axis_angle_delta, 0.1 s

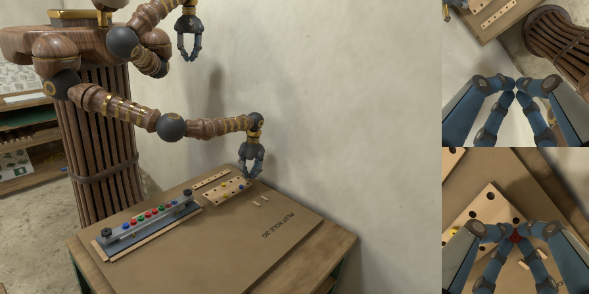R 638 295 103, 0 0 -100, 99 -16 0, 17, tips 0 -18 179, 18 0 179, 0 18 178, -18 0 178. L 289 254 621, 0 0 -100, 0 -100 0, 10, tips 0 14 179, 14 0 178, 0 -15 179, -14 0 178. Base. Camera 1169 -782 867, -49 74 -46, 82 57 4

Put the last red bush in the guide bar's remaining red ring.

right position: -1.0 -2.4 3.7; rotation: -0.01 0.01 1.00 4.5; gripper: 0.2; thumb: 0.0 1.0 -0.5; index: -1.6 0.0 -0.9; middle: 0.0 -1.5 -0.8; ring: 1.4 -0.1 -0.7
left position: 0.0 0.0 0.0; rotation: 0.99 0.12 0.08 0.1; gripper: 1.0; index: 0.0 0.0 0.0; middle: 0.0 0.0 0.0; ring: 0.0 0.0 0.0
base: 0.0 0.0 0.0
